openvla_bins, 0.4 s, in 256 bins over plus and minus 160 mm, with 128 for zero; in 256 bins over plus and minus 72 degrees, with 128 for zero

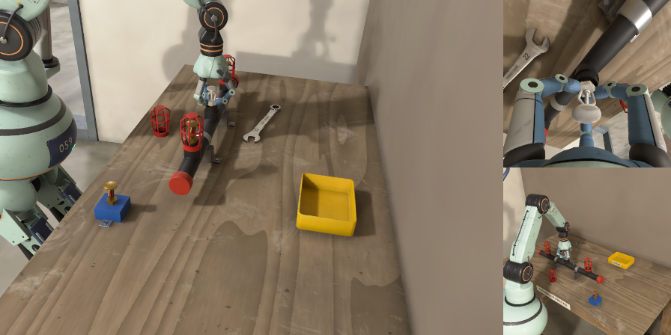R -115 -180 1264, -6 83 55, -100 -5 -4, 16, tips 0 -19 132, 6 14 131, -13 5 131. Base. Camera 1471, 7 -83 -55

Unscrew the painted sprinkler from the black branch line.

127 127 131 128 128 128 1 128 128 128 128 128 128 128 128 128 128 128 128
